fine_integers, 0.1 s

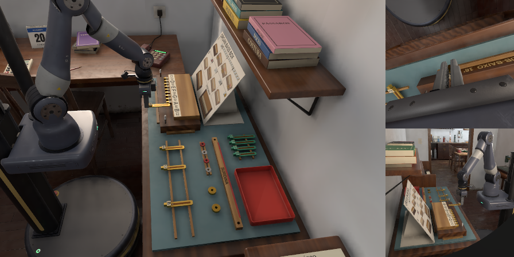R 391 172 92, -1 -2 -100, -1 100 -2, 7. Base. Camera 444 -788 830, 12 72 -68, 99 -13 4
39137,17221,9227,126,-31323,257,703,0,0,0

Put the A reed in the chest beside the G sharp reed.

39216,18821,7410,125,-31345,159,5,5,16,0
